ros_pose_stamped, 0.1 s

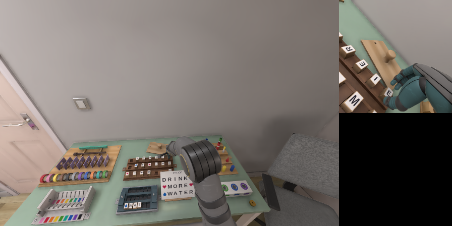R 537 113 57, 0 1 -100, 100 3 0, 26, tips 13 20 105, 18 59 106, 3 58 106. Base. Camera 29 151 723, 84 -8 -53, -9 -100 0
pose: {position: {x: 0.5366, y: 0.1127, z: 0.0570}, orientation: {x: -0.695, y: -0.719, z: -0.004, w: 0.006}}
gripper: {position: 0.0264}
thumb: {thumb_x: 0.0127, thumb_y: 0.0197, thumb_z: 0.1046}
index: {index_x: 0.0179, index_y: 0.0588, index_z: 0.1056}
middle: {middle_x: 0.0029, middle_y: 0.0585, middle_z: 0.1056}
base: {forward: 0.0000, left: 0.0000, turn_left: 0.000}

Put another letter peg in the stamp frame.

pose: {position: {x: 0.5393, y: 0.1100, z: 0.0386}, orientation: {x: -0.713, y: -0.701, z: 0.001, w: 0.000}}
thumb: {thumb_x: 0.0120, thumb_y: 0.0196, thumb_z: 0.1046}
index: {index_x: 0.0179, index_y: 0.0585, index_z: 0.1055}
middle: {middle_x: 0.0030, middle_y: 0.0581, middle_z: 0.1056}
base: {forward: 0.0000, left: -0.0001, turn_left: 0.000}
